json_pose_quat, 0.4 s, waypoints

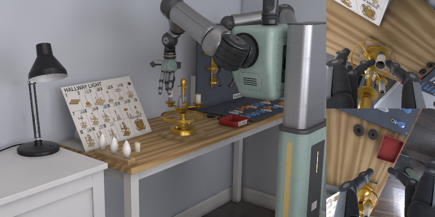R 481 -336 214, 0 -1 -100, -92 -39 0, 33, tips 0 -26 145, 23 103 129, 0 24 146, -23 100 132. L 584 -19 220, 1 0 -100, 41 -91 1, 23, tips 0 21 145, 23 -77 145, 0 -20 146, -23 -78 145. Base. Camera -858 1639 630, 65 -73 -23, -75 -67 0
{"right": {"position": [0.481, -0.336, 0.214], "rotation": [0.003, 0.834, -0.552, 0.001], "gripper": 0.033, "thumb": [0.000, -0.026, 0.145], "index": [0.023, 0.103, 0.129], "middle": [0.000, 0.024, 0.146], "ring": [-0.023, 0.100, 0.132]}, "left": {"position": [0.584, -0.019, 0.220], "rotation": [0.003, 0.978, 0.208, 0.003], "gripper": 0.023, "thumb": [0.000, 0.021, 0.145], "index": [0.023, -0.077, 0.145], "middle": [0.000, -0.020, 0.146], "ring": [-0.023, -0.078, 0.145]}, "base": [0.000, 0.000, 0.000]}

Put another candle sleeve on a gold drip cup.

{"right": {"middle": [0.000, 0.025, 0.146], "ring": [-0.023, 0.102, 0.129]}, "left": {"position": [0.598, 0.065, 0.219], "rotation": [0.002, 0.949, 0.316, 0.004], "gripper": 0.033, "thumb": [0.000, 0.027, 0.145], "index": [0.023, -0.095, 0.135], "middle": [0.000, -0.025, 0.146], "ring": [-0.023, -0.098, 0.133]}}
